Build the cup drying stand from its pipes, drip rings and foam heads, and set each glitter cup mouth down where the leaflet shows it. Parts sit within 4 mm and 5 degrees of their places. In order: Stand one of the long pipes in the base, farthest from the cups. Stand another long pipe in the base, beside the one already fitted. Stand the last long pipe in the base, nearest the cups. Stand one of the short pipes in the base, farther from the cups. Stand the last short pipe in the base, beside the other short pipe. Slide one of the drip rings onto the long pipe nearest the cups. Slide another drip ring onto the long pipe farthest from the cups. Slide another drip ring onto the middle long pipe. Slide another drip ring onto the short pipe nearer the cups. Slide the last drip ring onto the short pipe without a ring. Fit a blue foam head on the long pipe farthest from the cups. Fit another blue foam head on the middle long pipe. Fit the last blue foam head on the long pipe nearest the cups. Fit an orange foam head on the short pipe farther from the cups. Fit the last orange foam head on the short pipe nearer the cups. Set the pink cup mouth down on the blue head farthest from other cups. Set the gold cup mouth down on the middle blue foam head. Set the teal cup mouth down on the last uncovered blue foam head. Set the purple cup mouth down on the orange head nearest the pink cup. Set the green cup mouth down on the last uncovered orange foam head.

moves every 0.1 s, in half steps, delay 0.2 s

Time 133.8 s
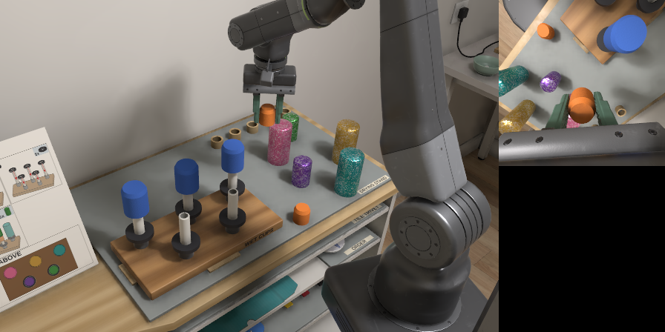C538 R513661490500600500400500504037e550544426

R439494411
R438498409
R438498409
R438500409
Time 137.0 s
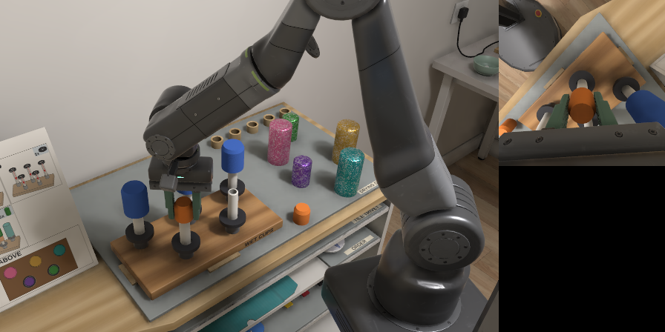C538 R475679430500600500400500503037e529549405

R503530500
R503516500
hold
hold
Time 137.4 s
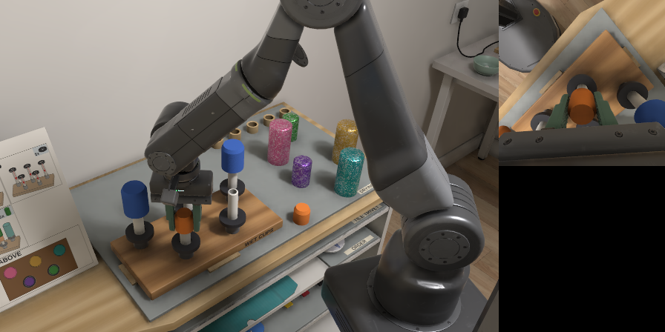C538 R475685430500600500400500503037e524552405

hold
R502500501500500500516
hold
hold
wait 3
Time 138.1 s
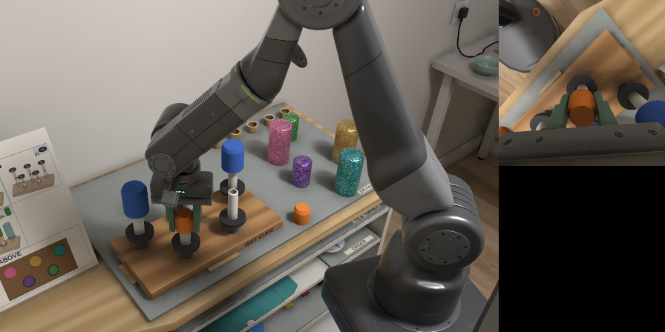C538 R475685430500600500400500503045e524552406

R503488500
R503470500
R503450500
R509434502
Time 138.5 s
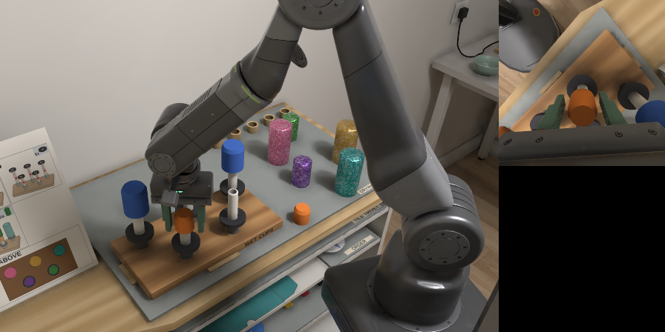C538 R475684430500600500400500503053e526551405

R521436509497500500500
R539454519
R560476531493500499500
R579492539490500500500
